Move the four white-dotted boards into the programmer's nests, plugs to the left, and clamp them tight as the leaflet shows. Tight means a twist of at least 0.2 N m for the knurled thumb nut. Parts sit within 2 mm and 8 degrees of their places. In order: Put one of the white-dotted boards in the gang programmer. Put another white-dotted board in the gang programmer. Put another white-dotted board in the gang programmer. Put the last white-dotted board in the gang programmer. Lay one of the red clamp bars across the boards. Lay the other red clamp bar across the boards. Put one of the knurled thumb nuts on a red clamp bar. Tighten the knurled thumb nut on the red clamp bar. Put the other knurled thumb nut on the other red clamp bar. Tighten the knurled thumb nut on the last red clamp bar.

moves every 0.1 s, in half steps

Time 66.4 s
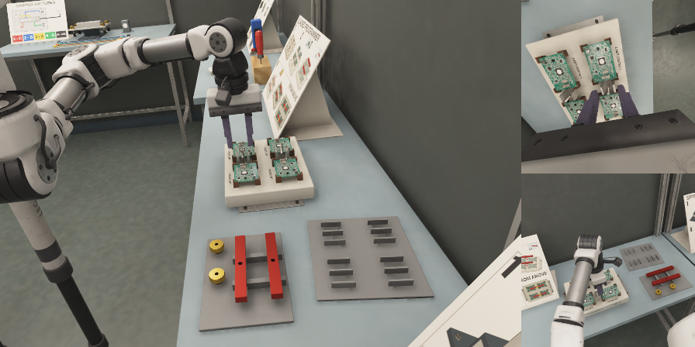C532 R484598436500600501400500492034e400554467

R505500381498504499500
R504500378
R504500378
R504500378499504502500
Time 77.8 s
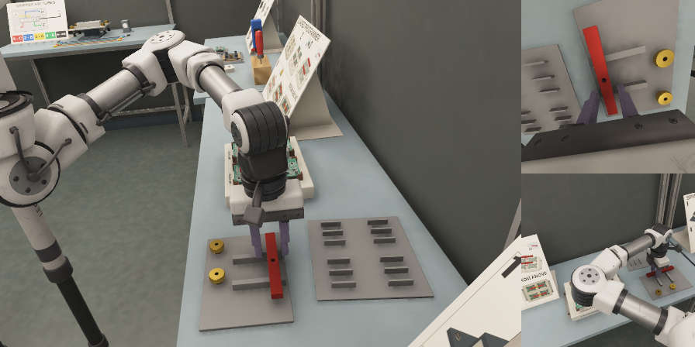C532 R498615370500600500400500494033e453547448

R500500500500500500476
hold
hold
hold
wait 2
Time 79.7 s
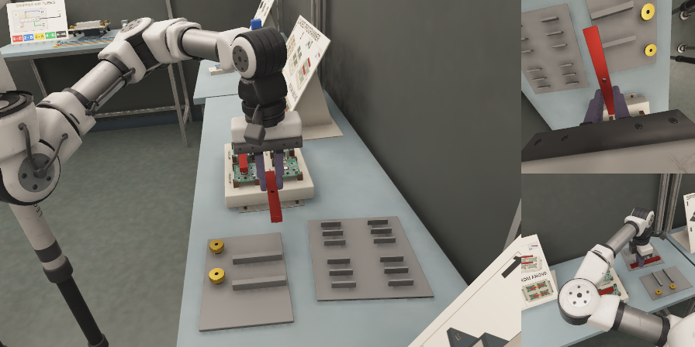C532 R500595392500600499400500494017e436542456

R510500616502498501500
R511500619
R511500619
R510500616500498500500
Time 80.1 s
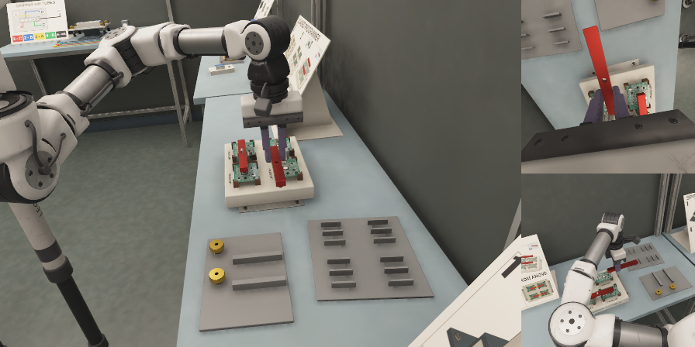C532 R503595418500600499400500493017e425546462

R510500613
R510500609
R510502597
R507506577
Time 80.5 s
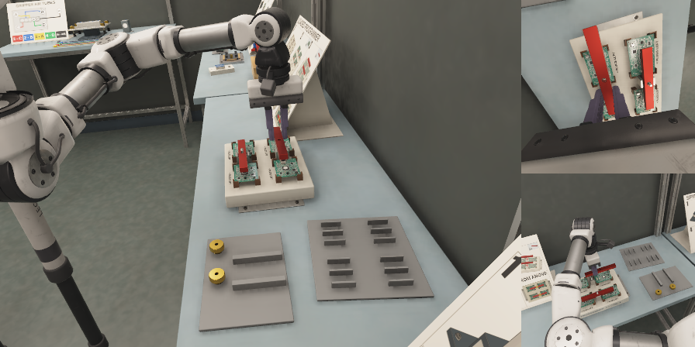C532 R505595441500600499400500493017e419549464

R504512558
R504514534502500501500
R503514515
R502510505
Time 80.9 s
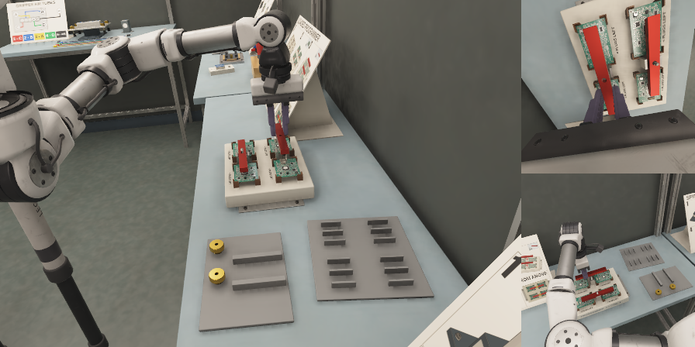C532 R506598450499600499400499492017e418551465

hold
hold
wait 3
R501502498
R501504498501498498500
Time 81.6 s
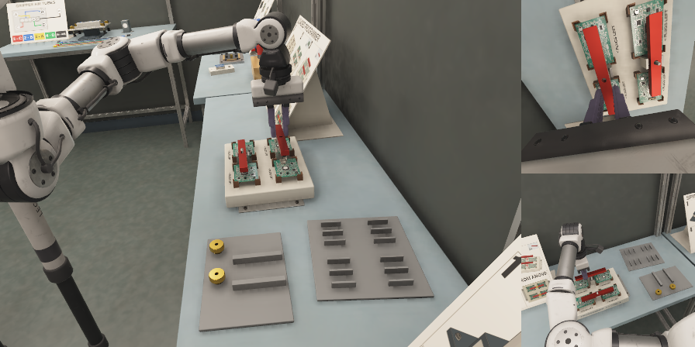C532 R506598450500600500400500492017e418551465

R500506500
R497506501
R498506499
R500506500
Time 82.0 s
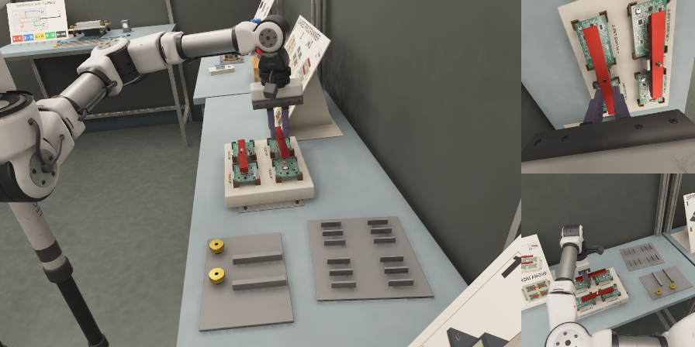C532 R506600450500600500400500492017e418552465

R500508500
R500510500
R500512500
R500512500
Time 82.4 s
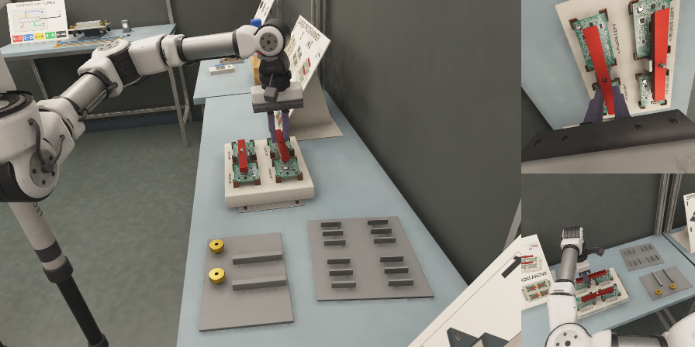C532 R506602450500600500400500492017e418553465

R500510500
R500510500
R500510500
R500510500
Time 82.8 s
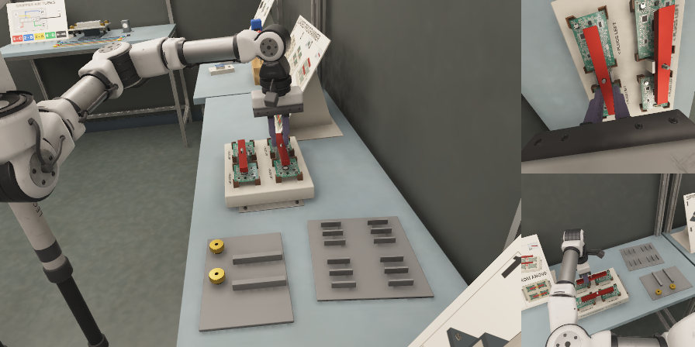C532 R506605450500600500400500492017e417554465

R500506500
R500504500500500500519
hold
hold
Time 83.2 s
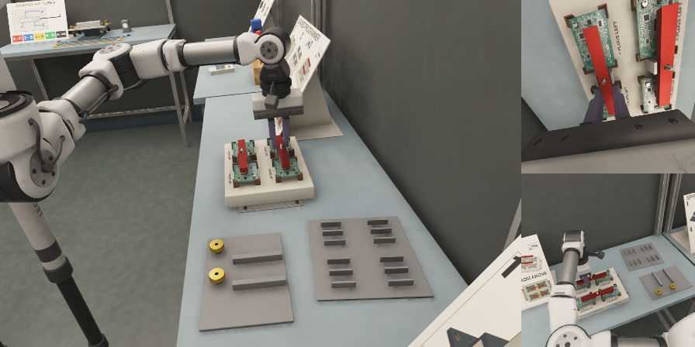C532 R506606450500600500400500492017e417554465

hold
hold
hold
hold
hold
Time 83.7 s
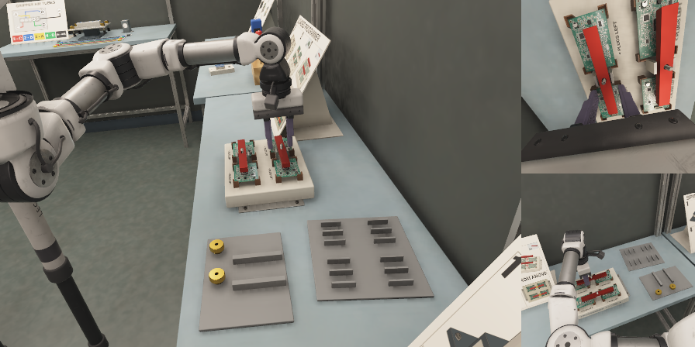C532 R506606450500600500400500492036e417554465

hold
hold
R500486500500500500504
R499470497
R494466483
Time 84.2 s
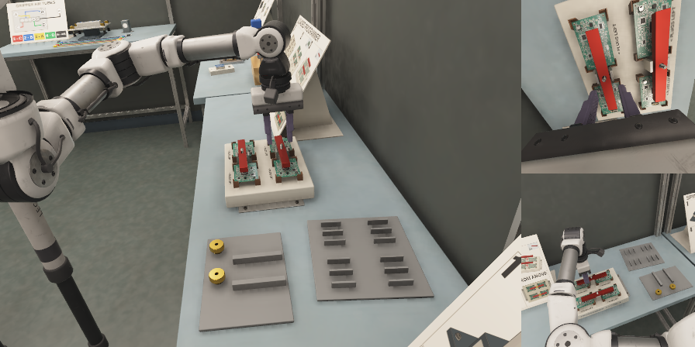C532 R506601450500600500400500491040e417553465

R485470466500494500500
R473478441500476500500
R464488418500454500500
R458496408497434501500
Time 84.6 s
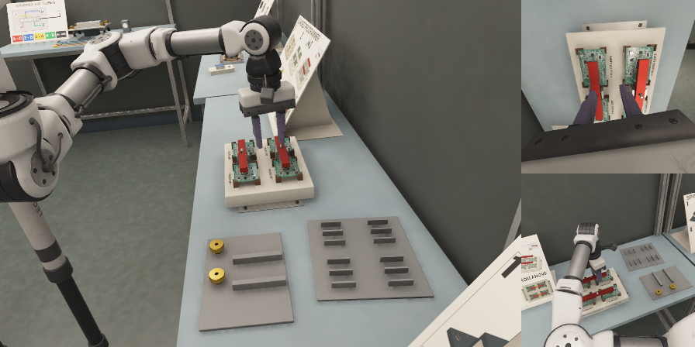C532 R499598435500600501405501467040e415548465

R457500405497420501500
R458500403498414499500
R456500402498412499500
R456500402497412501500e508476491
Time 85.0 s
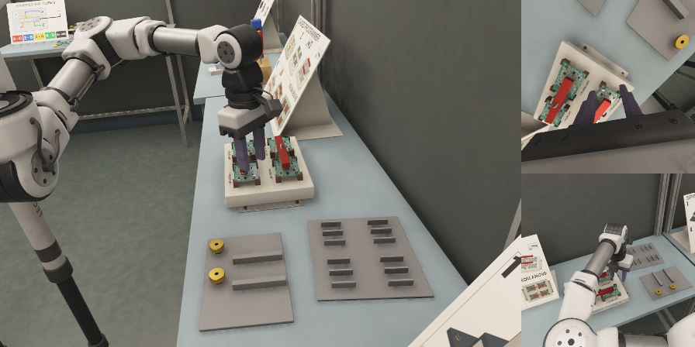C532 R490598414500600501444501417040e413540463

R456500402497412501500e517490494
R458500403497412501500e528500495
R459500406497416501500e535502495
R462504412497428501500e541504493
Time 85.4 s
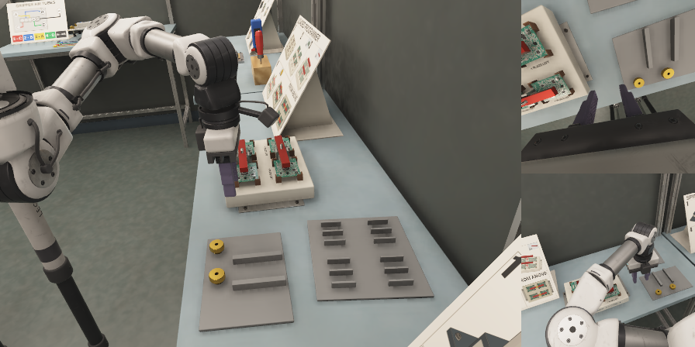C532 R480598394500600500505500400040e419539461

R464508420498444499500e539494488
R471520433500464500500e546512491
R477532448499482502500e547526494
R484542463e534524496
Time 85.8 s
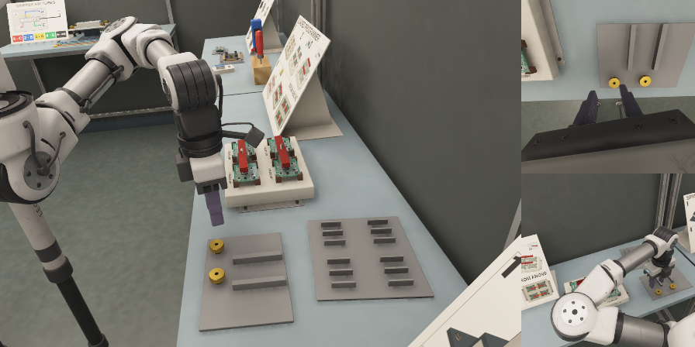C532 R474603380500600500528500404040e429541459

R490544476498498499500
R495536488
R499524497
hold
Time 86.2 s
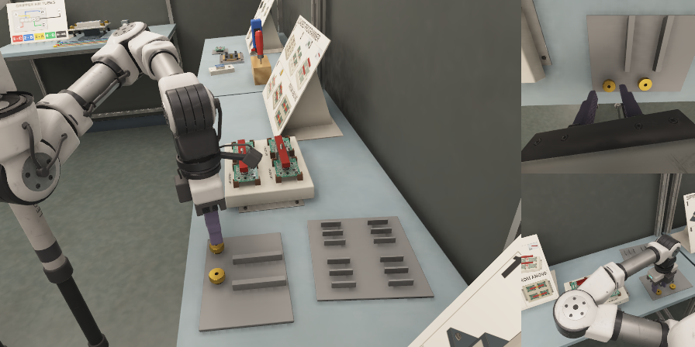C532 R473610378500600500528500404040e432544458

hold
R500500500
hold
R500502500
R499512497
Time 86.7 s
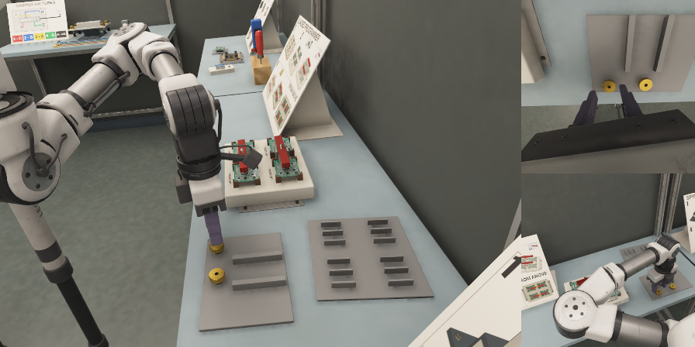C532 R473610378500600500528500404040e432544458

R500522496
R501530498
R500532500502500501500
R500526500
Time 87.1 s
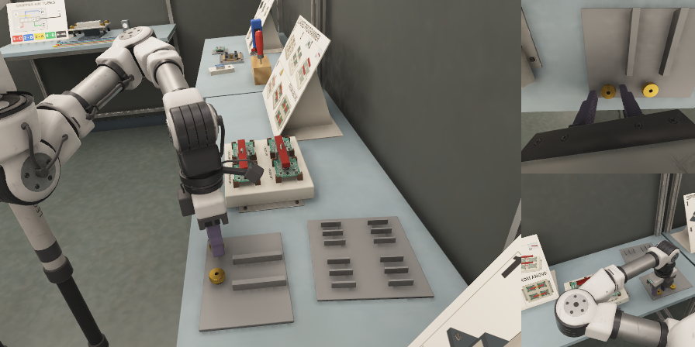C532 R473617378500600500528500404040e434546458

R501516498
hold
R500502500
R500500500500500500475
hold
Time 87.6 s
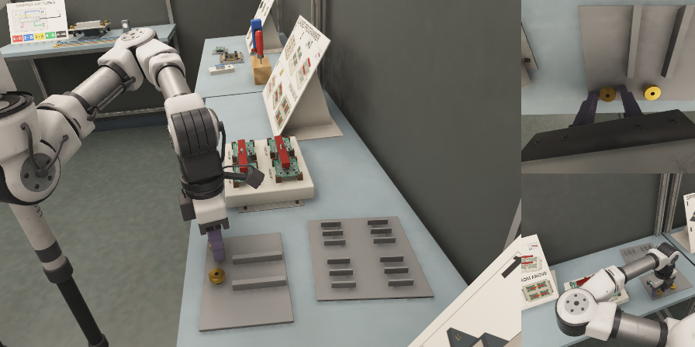C532 R473618378500600500528500404040e435547458

hold
hold
hold
hold
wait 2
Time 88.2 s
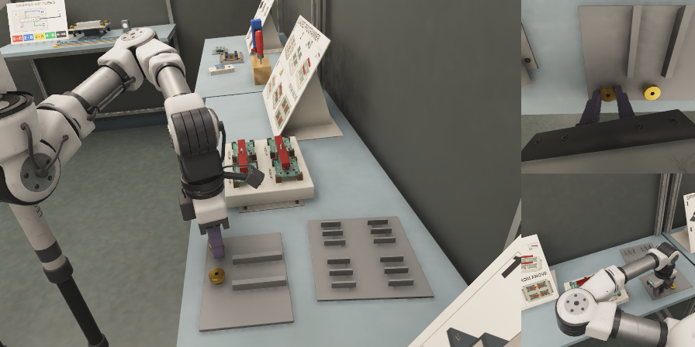C532 R473618378500600500528500404026e435546458

R500484500
R499466502
R501442503500496500500
R503424506500488500500
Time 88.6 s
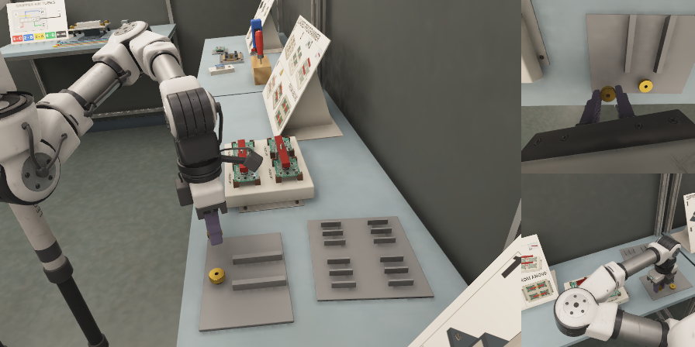C532 R474609378500600500531500405026e433543458

R506424515500472500500
R511434522499458502500e470474504
R518448533497448501500e481510510
R523464545500442500500e478510511
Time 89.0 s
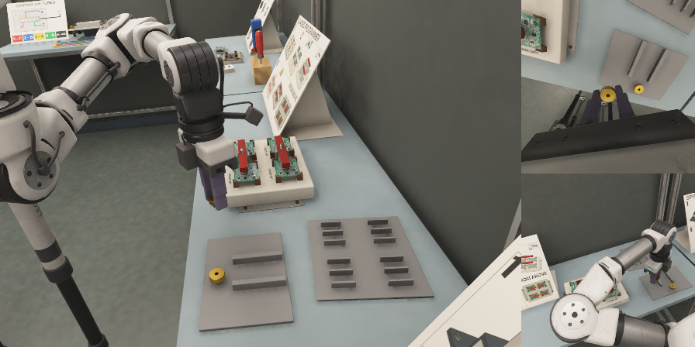C532 R477595384500600499560500420026e427539459

R526482556500434500500e463492509
R531492563500428500500e459480504
R536498571500420500500e467494506
R539500577500416500500e475514511
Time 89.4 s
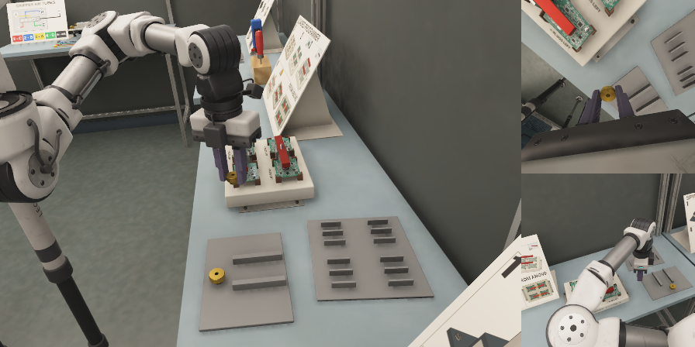C532 R484594398500600499594500466026e419538460

R540500580500414500500e477508508
R537500581501412498500e478488499
R538498579501412498500e482478495
R540498580500412500500e490478494
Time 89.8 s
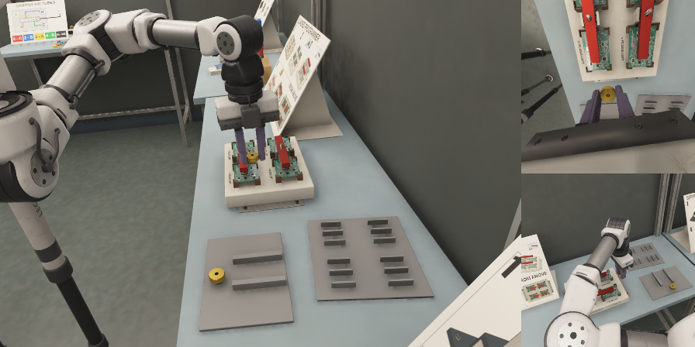C532 R492594416500600500595500532026e415537461

R540500580500414500500e497482494
R540500580501422498500
R541500583501440498500
R541500583500462500500
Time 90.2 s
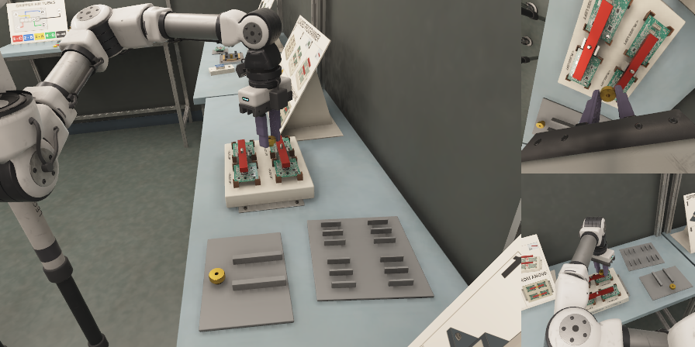C532 R502594434500600500566500575026e415534460

R534506570500482500500
R528514552
R516518532503500499500
R507516513
